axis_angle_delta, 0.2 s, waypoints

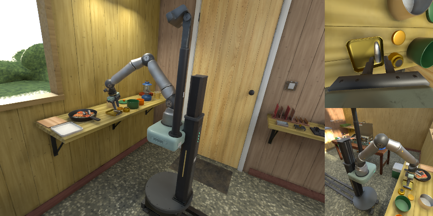R 562 63 60, 3 -31 -95, 8 -95 31, 29. Base. Camera -442 989 523, 48 -82 -32, -85 -52 7

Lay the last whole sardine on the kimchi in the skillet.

position: 0.3 -0.4 -1.1; rotation: 0.87 -0.38 -0.30 0.1
